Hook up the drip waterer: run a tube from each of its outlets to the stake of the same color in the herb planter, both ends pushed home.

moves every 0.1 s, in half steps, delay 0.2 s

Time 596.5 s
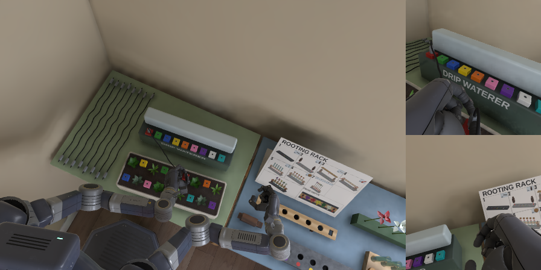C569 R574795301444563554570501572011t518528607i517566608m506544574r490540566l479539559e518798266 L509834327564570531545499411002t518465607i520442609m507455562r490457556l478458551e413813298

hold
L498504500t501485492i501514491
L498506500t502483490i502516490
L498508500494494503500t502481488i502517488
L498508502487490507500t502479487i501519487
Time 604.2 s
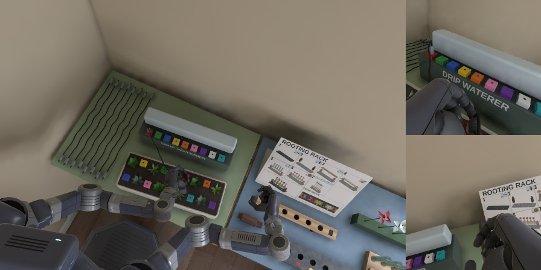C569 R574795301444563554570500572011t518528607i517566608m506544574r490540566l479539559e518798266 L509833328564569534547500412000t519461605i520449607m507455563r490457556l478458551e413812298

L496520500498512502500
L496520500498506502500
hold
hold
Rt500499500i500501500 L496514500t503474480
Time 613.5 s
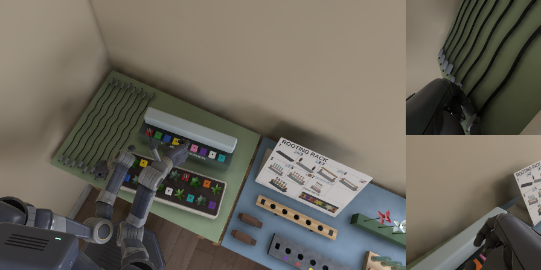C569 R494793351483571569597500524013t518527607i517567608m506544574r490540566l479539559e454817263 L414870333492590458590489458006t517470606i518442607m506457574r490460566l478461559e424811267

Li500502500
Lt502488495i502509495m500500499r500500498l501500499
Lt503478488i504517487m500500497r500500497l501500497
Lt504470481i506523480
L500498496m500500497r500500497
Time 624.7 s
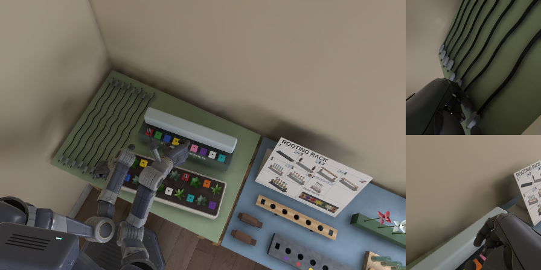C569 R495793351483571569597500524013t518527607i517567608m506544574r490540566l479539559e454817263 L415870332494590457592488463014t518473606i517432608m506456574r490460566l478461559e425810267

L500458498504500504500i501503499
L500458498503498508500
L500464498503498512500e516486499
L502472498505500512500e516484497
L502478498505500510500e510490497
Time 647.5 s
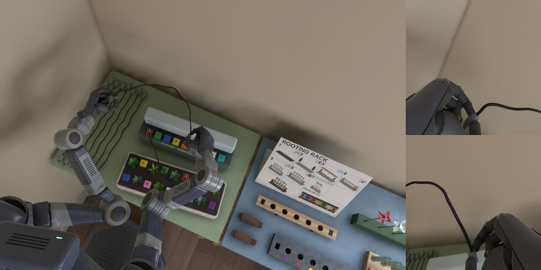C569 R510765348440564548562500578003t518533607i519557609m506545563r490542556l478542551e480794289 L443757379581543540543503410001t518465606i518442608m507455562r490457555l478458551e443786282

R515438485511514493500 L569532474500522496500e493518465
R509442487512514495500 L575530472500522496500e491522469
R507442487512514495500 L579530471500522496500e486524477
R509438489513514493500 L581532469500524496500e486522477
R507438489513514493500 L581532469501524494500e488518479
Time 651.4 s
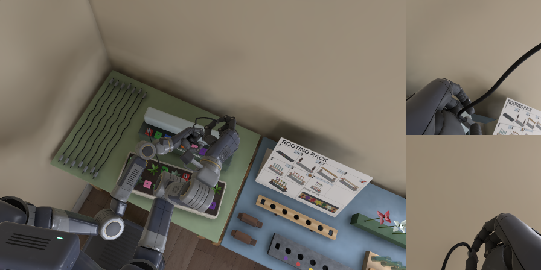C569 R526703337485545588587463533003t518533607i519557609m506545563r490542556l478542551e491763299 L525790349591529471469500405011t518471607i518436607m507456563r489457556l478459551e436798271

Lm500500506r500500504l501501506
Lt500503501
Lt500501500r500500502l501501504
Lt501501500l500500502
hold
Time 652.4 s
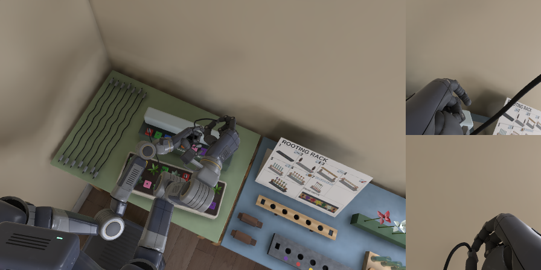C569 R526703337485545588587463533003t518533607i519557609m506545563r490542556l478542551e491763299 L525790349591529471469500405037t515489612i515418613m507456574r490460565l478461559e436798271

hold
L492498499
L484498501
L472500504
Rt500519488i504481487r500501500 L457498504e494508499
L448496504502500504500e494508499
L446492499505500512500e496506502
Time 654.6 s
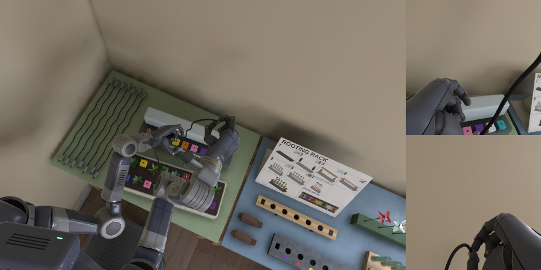C569 R526703337485545588587463533002t516534607i519557609m506545563r490543556l478542551e491763299 L501786347571567477469500405037t515489612i515418613m507456574r490460566l478461560e437798273

hold
hold
hold
hold
hold
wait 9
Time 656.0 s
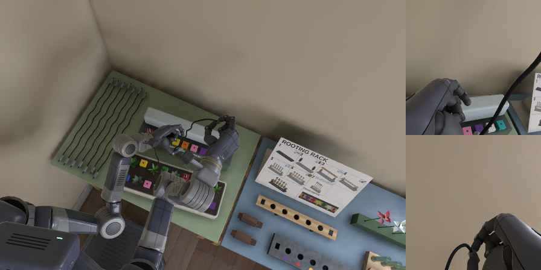C569 R526703337485545588587463533002t516534607i519557609m506545563r490543556l478542551e491763299 L501786347571567477469500405037t515489612i515418613m507456574r490460566l478461560e437798273

Rt504518488
hold
hold
hold
hold
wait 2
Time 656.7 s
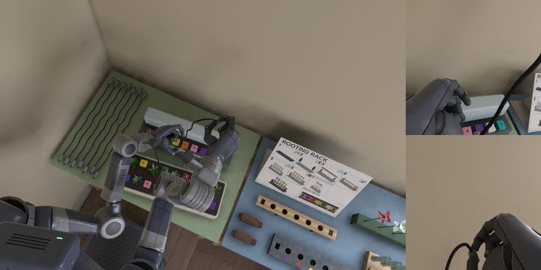C569 R526703337485545588587463533002t517534607i519557609m506545563r490543556l478542551e491763299 L501786347571567477469500405037t515489612i515418613m507456574r490460566l478461560e437798273

hold
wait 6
R506500501
R520502504
R533504509
R541506512
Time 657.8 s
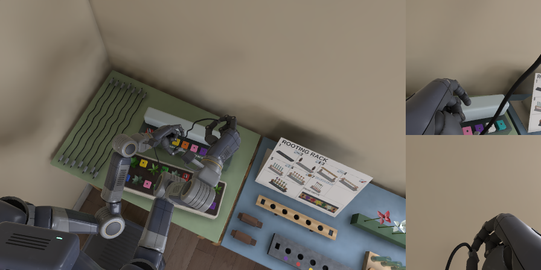C569 R528703337485545588587463533002t517534607i519557609m506545563r490543556l478542551e492764299 L501786347571567477469500405037t515489612i515418613m507456574r490460566l478461560e437798273

R547508514
R549506514
R545504512
R537504509
R528504506
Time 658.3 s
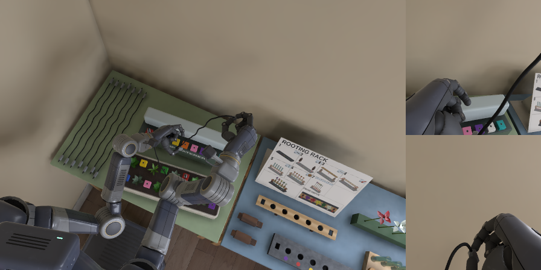C569 R541705341485545588587463533002t517534607i519557609m506545563r490543556l478542551e497764297 L501786347571567477469500405037t515489612i515418613m507456574r490460566l478461560e437798273

R518502506
R506500503
hold
R496498498
hold
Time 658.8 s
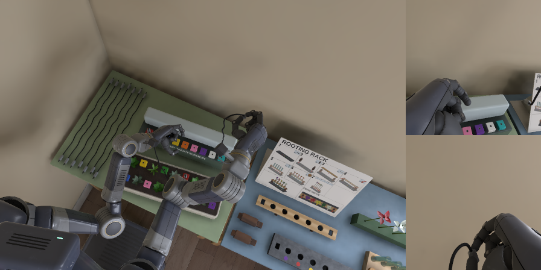C569 R547706343485545588587463533002t517534607i519557609m506545563r490543556l478542551e500764296 L501786347571567477469500405037t515489612i515418613m507456574r490460566l478461560e437798273

hold
hold
hold
hold
hold
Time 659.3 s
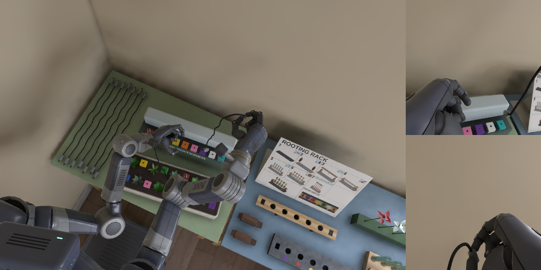C569 R547706343485545588587463533002t517534607i519557609m506545563r490543556l478542551e500764296 L501786347571567477469500405037t515489612i515418613m507456574r490460566l478461560e437798273

hold
hold
hold
hold
Rt502518489i504481486
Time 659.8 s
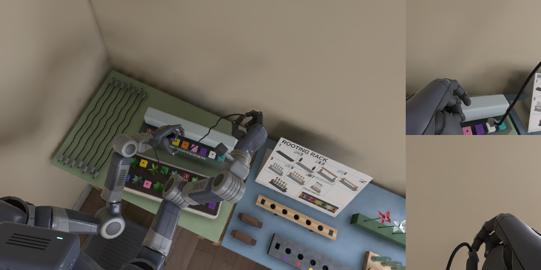C569 R547706343485545588587463533002t517534607i519557609m506545563r490543556l478542551e500764296 L501786347571567477469500405037t515489612i515418613m507456574r490460566l478461560e437798273

hold
hold
hold
hold
hold
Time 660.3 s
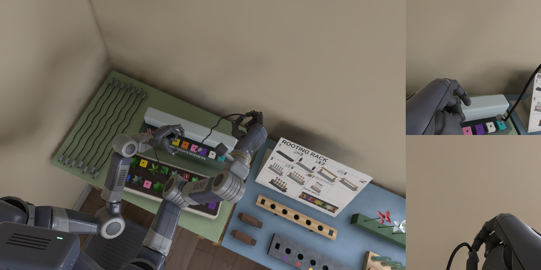C569 R547706343485545588587463533002t517534607i519557609m506545563r490543556l478542551e500764296 L501786347571567477469500405037t515489612i515418613m507456574r490460566l478461560e437798273

hold
hold
hold
hold
hold
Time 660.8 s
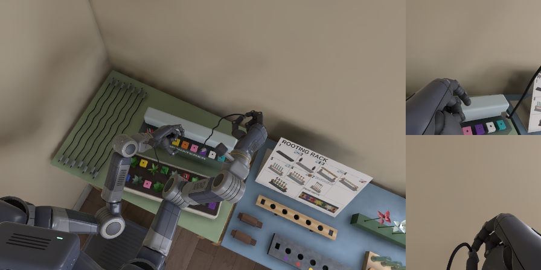C569 R547706343485545588587463533002t517534607i519557609m506545563r490543556l478542551e500764296 L501786347571567477469500405037t515489612i515418613m507456574r490460566l478461560e437798273

hold
hold
hold
hold
hold
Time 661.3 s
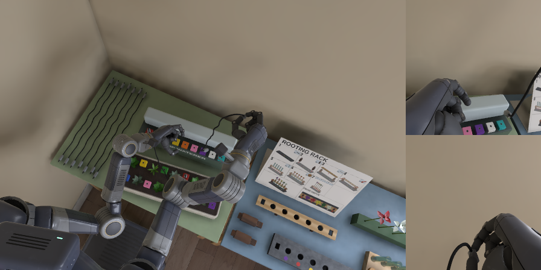C569 R547706343485545588587463533002t517534607i519557609m506545563r490543556l478542551e500764296 L501786347571567477469500405037t515489612i515418613m507456574r490460566l478461560e437798273

hold
hold
hold
hold
hold
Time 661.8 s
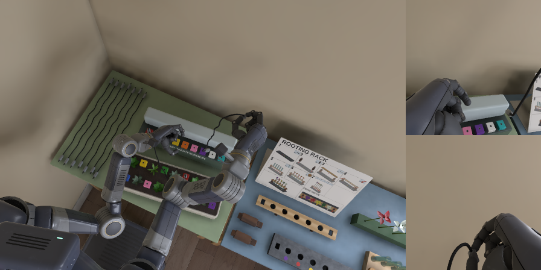C569 R547706343485545588587463533002t517534607i519557609m506545563r490543556l478542551e500764296 L501786347571567477469500405037t515489612i515418613m507456574r490460566l478461560e437798273

hold
hold
hold
hold
hold
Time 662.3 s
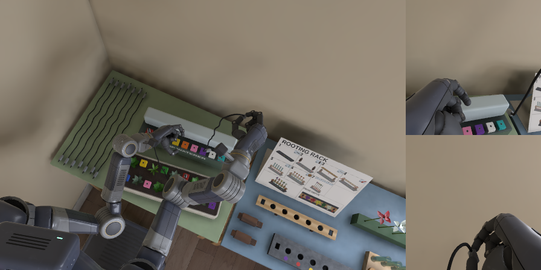C569 R547706343485545588587463533002t517534607i519557609m506545563r490543556l478542551e500764296 L501786347571567477469500405037t515489612i515418613m507456574r490460566l478461560e437798273

hold
hold
hold
hold
hold
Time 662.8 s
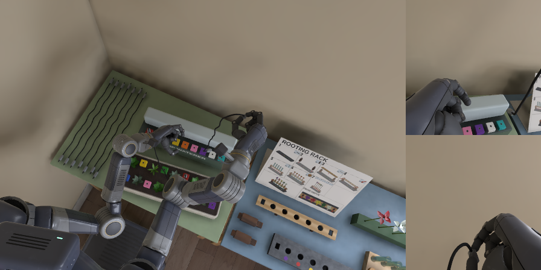C569 R547706343485545588587463533002t517534607i519557609m506545563r490543556l478542551e500764296 L501786347571567477469500405037t515489612i515418613m507456574r490460566l478461560e437798273

hold
hold
hold
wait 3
Rt503518490
hold
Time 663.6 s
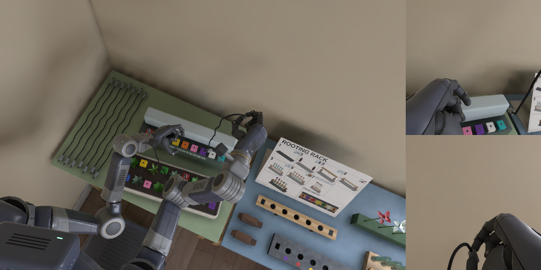C569 R547706343485545588587463533002t517534607i519557609m506545563r490543556l478542551e500764296 L501786347571567477469500405037t515489612i515418613m507456574r490460566l478461560e437798273

hold
hold
hold
hold
hold
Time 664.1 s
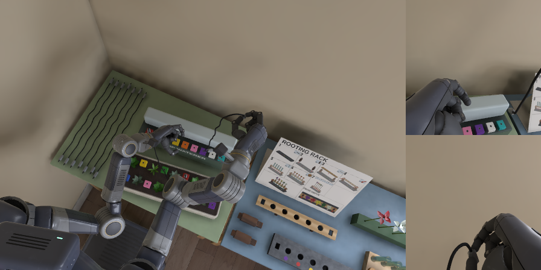C569 R547706343485545588587463533002t518533607i519557609m506545563r490543556l478542551e500764296 L501786347571567477469500405037t515489612i515418613m507456574r490460566l478461560e437798273

hold
hold
hold
hold
hold
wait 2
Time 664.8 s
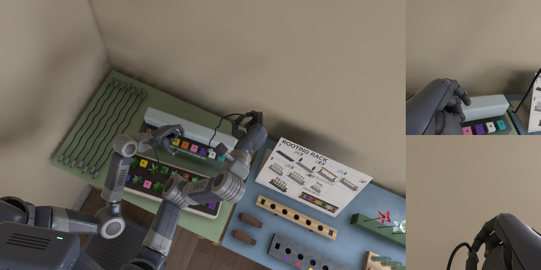C569 R547706343485545588587463533002t518533607i519556609m506545563r490543556l478542551e500764296 L501786347571567477469500405037t515489612i515418613m507456574r490460566l478461560e437798273

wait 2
L502504500504500496500t501494494i501505494
L506510503507502491500t502488494i502511495
L510516505509504485500t502488495i502511496
L513518507514504481500t500498499i500502498
L517522508516506477500t500493498i501507497m500500498r500499498l501500498
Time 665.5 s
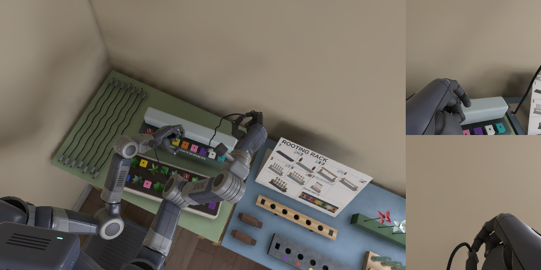C569 R547706343485545588587463533002t518533607i519556609m506545563r490543556l478542551e500764296 L503788348574563479467507406022t517479607i517428608m507456574r490460566l478461560e435801272

L519526510518508475500t500500499i500502500m500500501r500500501l501500500
L519528512521506472500t500499500i500502501r500500501e470532499
L521528512521506470500t500501500i500500501r500500501
L523528510521508470500t500493498i501507497m500500498r500500498l500500499
L523530510521508472500t500499500i500499500m499500500r501500500l500501500
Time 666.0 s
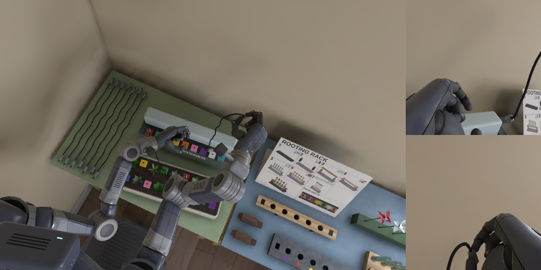C569 R547706343485545588587463533002t518533607i519556609m506545563r490543556l478542551e500764296 L509794351585549483466529411018t517477606i517431607m507457574r490460566l479461559e428808271

L521530510521506472500r500500501
L521528510519506471500m500500501r500500501l500500501
L519526510516506473500
L517520510516506475500
L516514505516504479500
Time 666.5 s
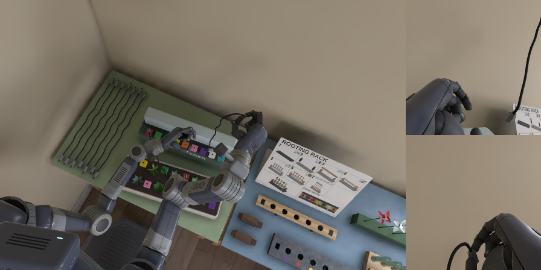C569 R547706343485545588587463533002t518533607i519556609m506545563r490543556l478542551e500764296 L516802354594529484470552420017t517475606i517430607m506457574r490460566l479461560e421814276

L518508500513504483500
L519498492509502489500
L519490486
L511492487
L503496494
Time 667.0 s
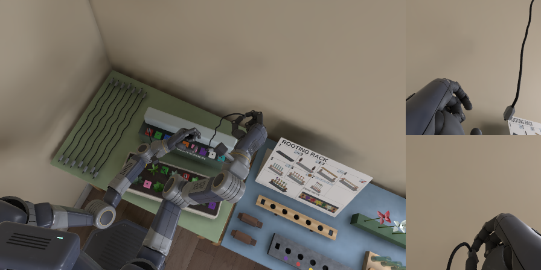C569 R547706343485545588587463533002t518533607i519556609m506545563r490543556l478542551e500764296 L522805355597517483476565428017t517476606i517430607m506457574r490460566l478461560e425810281

hold
L496498500500500498500
hold
hold
hold
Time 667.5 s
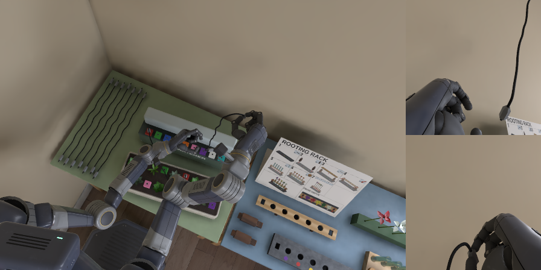C569 R547706343485545588587463533002t518533607i519556609m506545563r490543556l478542551e500764296 L523804354597516483477565428017t517476606i517430607m506457574r490460566l478461560e426809281

L509490489500502500500
L520484478498504498500
L522484474
L518488479498502498500
L509492487
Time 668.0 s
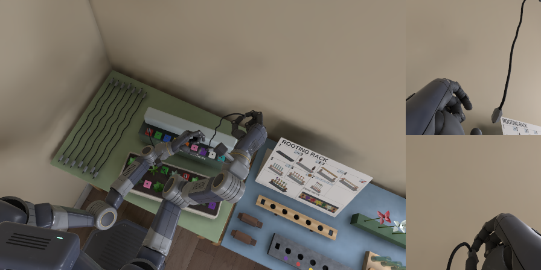C569 R547706343485545588587463533002t518533607i519556609m506545563r490543556l478542551e500764296 L527802350597515481476565428017t517476606i517430607m506457574r490460566l478461560e427808280

hold
hold
L496498500
hold
L504494494
L513488485498502502500
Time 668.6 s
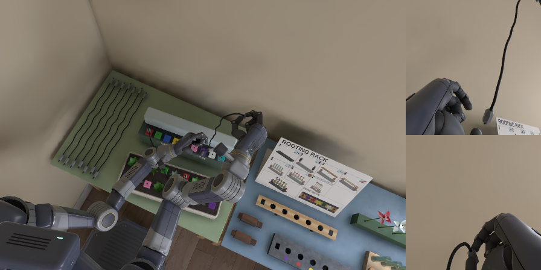C569 R547706343485545588587463533002t518533607i519556609m506545563r490543556l478542551e500764296 L529801349597514481476565427017t517476606i517430607m506457574r490460566l478461560e428808279

L520486480496502504500
L522486482
L515488485498502502500
L505494492
hold
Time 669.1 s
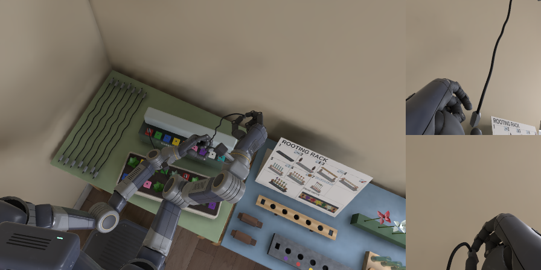C569 R547706343485545588587463533002t518533607i519556609m506545563r490543556l478542551e500764296 L534799345597516479474563426017t517476606i517430607m506457574r490460566l478461560e429807278

hold
hold
hold
hold
hold
L496498500502498500500t501496500i500504500
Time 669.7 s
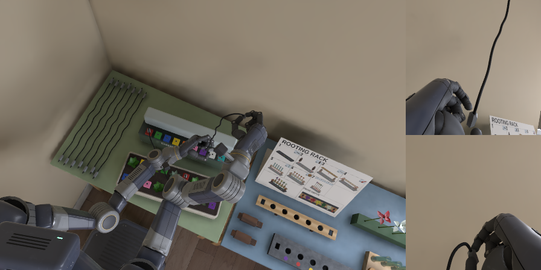C569 R547706343485545588587463533002t518533607i519556609m506545563r490543556l478542551e500764296 L534798345596516479473562426017t517476606i517430607m506457574r490460566l478461560e429806278

Lt501495500i500505500
hold
L496498498i500505500
Li500505500
Lt500499500i501505500
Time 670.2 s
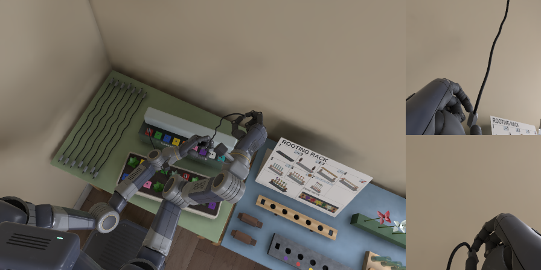C569 R547706343485545588587463533002t518533607i519556609m506545563r490543556l478542551e500764296 L534798345596517480474563427010t517471606i518435608m506457574r490460566l478461560e429807278

Lt500498500i501505500
Rt501518489i504481486 Lt500497500i501505500
Lt500496500i500505500
Lt500496500i500505500
Lt501496498i501504497m500500499r500500499l500500499
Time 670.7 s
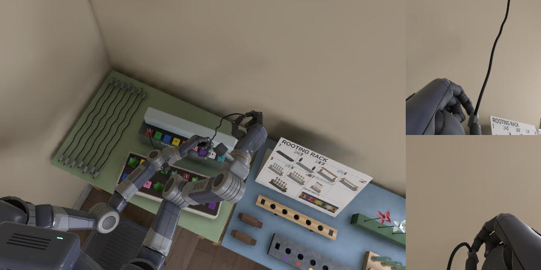C569 R547706343485545588587463533002t518533607i519556609m506545563r490543556l478542551e500764296 L534799345596517479474563427004t517468606i519442608m506457574r490460566l478461560e429807278

Lt501490494i502510493m500500497r500500497l501500497
Lt502485491i503515489
Lm500500497r500500497
Lt502483491i504517490m500500497r500500497l501500497
Lm500500497
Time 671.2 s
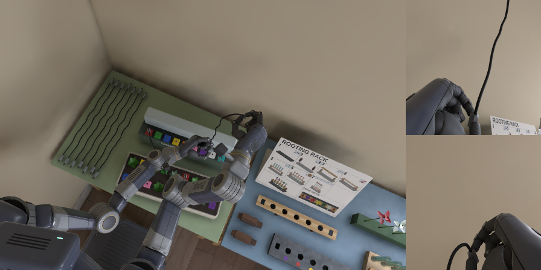C569 R547706343485545588587463533002t518533607i519556609m506545563r490543556l478542551e500764296 L534799345596517479474563427002t518467606i519443608m507457571r490460563l479461557e429807278

Li503517489m500500497r500500497
Lm500500497r500500497l500500498
hold
Lm500500497r500499497l500499498
hold
R494500499 L494498501
R486512501498500500500 L483490509502498500500t502482489i504518487m500499498r499499499l500499499
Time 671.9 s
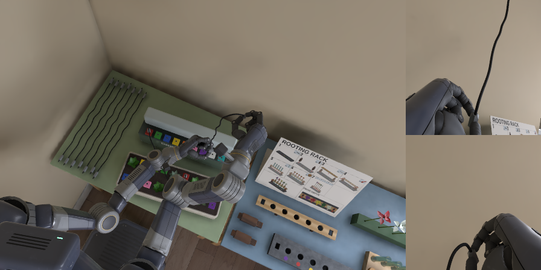C569 R547706343485545588587463533002t518533607i519556609m506545563r490543556l478542551e500764296 L534799345596516479474563427002t518467607i518443609m507456566r490460558l479461553e429807278

R476526502496502502500 L472482520502496500500
R468540503496504504500 L461474533504494498500
R459550507496504504500 L450468542504492498500m500499499r500498499l500499499
R451562508494506505500e452554500 L442462549504492498500
R445572507493506507500 L433460554506492501500
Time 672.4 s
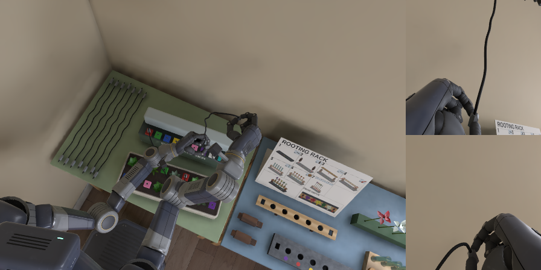C569 R543712344486546588588465532002t518533607i519556609m506545563r490543556l478542551e497769296 L529795349597517483476564427002t518466607i519443609m507455563r490459557l478459552e428808278

R441578507491506507500 L421464557504490502500
R439580509491508507500 L413472557502486504500
R439582509491508507500 L409478554499486506500e483512513
R439582509491506507500 L407482552499486508500
R441582509491506507500 L406492548495484510500
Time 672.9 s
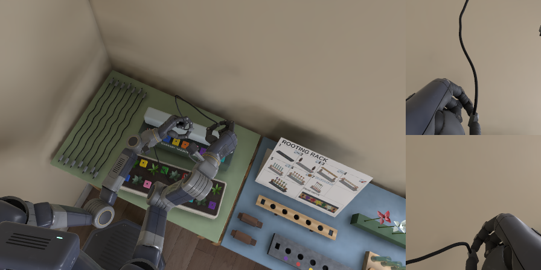C569 R529732346489551585592473528002t518533607i519556609m506545563r490543556l478542551e483787293 L510786365598519493482566427003t518466607i519443609m507455562r490457556l478458551e423811283

R441582509491506507500 L404500544491482511500
R441584509491508507500 L402504540489482511500
R441584509491508507500 L401506536489480511500e484508503
R439582509491506507500 L399514529487480511500e486508499
R441582509491506507500 L400520523483480511500
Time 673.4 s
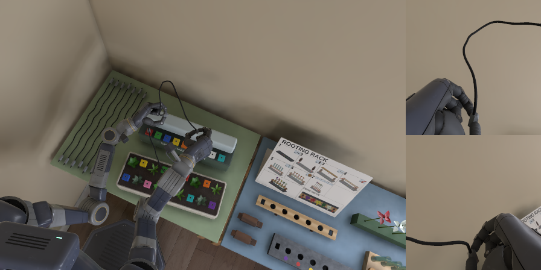C569 R513756349491557582595482524002t518533607i519556609m506545563r490543556l478542551e469805282 L484785379596528507488560421003t518466607i519443609m507455562r490457556l478458551e416815285

R441582509491508507500 L400522519481478512500
R441584509491508509500 L400522516481478512500
R441584509493506509500 L399526507477478508500
R443584507491506507500 L398530499475476508500e485510489
R443582507491508507500 L400530493475474508500e487508487
